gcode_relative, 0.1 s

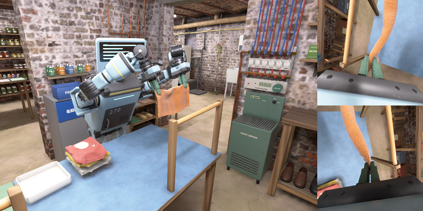R 619 -106 1250, 42 14 -90, 91 2 42, 5. L 615 111 1250, 42 -13 -90, -91 -2 -42, 11. Base. Camera 1246 -726 1478, -67 67 -32, 71 71 1

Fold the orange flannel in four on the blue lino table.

T1 G91 G1 X0.0 Y0.0 Z0.0 A0.0 B0.0 C0.0 S0.0
T2 G91 G1 X0.0 Y0.0 Z0.0 A0.0 B0.0 C0.0 S6.6
